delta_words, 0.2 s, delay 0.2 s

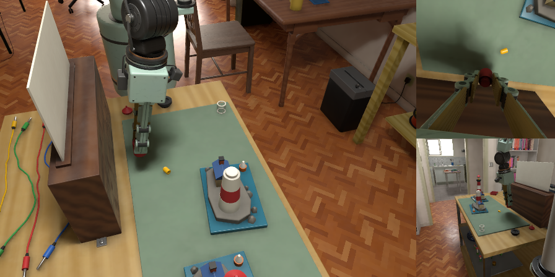R -185 591 606, -20 98 -6, 26 0 -96, 32. Camera 696, 0 69 72, 100 0 0

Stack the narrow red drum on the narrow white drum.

R right 77 up 50 near 52 cw 3 close 3
